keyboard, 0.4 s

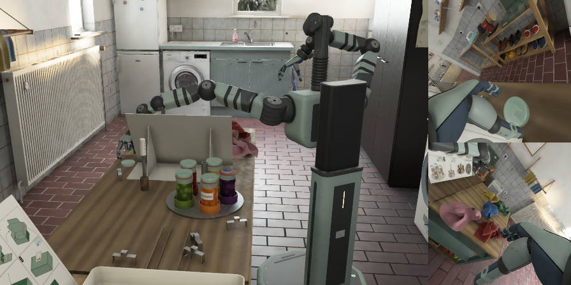R 371 387 2168, 1 100 0, -97 1 25, 81, tips 13 -10 103, 18 89 104, 3 90 105, -11 90 102. L -378 660 1843, 0 100 0, 65 0 76, 73, tips 12 4 105, 20 -82 105, 5 -81 105, -8 -34 55. Base. Camera 720, 0 31 95, 100 0 0

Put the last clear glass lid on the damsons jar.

L> d1 f27 s2
